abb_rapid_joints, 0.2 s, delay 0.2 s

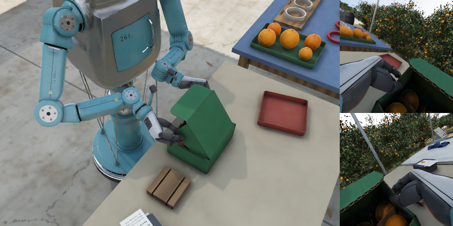R joints 28 42 -58 119 -29 -66 153, 521 -156 934, 72 56 -41, 62 -79 2, 1, tips 14 38 124, 23 55 126, 7 54 126. L joints 26 7 -64 104 -50 -93 149, 492 38 933, 86 -30 -41, -33 -94 -1, 0, tips 16 -39 124, 25 -55 127, 2 -52 125. Torso joints 328. Base. Camera 937 -667 1812, -44 49 -75, 74 68 1
T_ROB_R: MoveAbsJ [28.1,41.6,-58.5,118.7,-28.6,-65.7,152.5], vmax, fine, tool0;
T_ROB_R: g_MoveTo 1.1;
T_ROB_R: Set_thumb [14.5,38.0,123.8];
T_ROB_R: Set_index [23.4,54.5,126.4];
T_ROB_R: Set_middle [7.3,53.6,126.0];
T_ROB_L: MoveAbsJ [25.8,6.9,-63.6,104.1,-50.3,-93.4,149.0], vmax, fine, tool0;
T_ROB_L: g_MoveTo 0.0;
T_ROB_L: Set_thumb [16.0,-39.0,124.3];
T_ROB_L: Set_index [25.4,-55.5,127.0];
T_ROB_L: Set_middle [1.7,-51.8,125.4];
Set_torso [328.2];
Set_base [0.0,0.0,0.0];

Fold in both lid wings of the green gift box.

T_ROB_R: MoveAbsJ [27.7,41.9,-59.1,117.6,-28.3,-63.6,153.2], vmax, fine, tool0;
T_ROB_R: g_MoveTo 0.0;
T_ROB_R: Set_thumb [16.8,62.7,113.2];
T_ROB_R: Set_index [20.5,38.0,119.7];
T_ROB_R: Set_middle [5.1,40.1,118.4];
T_ROB_L: MoveAbsJ [25.2,7.3,-63.9,103.6,-49.2,-91.9,149.4], vmax, fine, tool0;
T_ROB_L: Set_thumb [16.0,-64.0,113.3];
T_ROB_L: Set_index [20.4,-37.5,119.0];
T_ROB_L: Set_middle [4.9,-40.7,119.3];
Set_base [0.1,0.0,0.0];
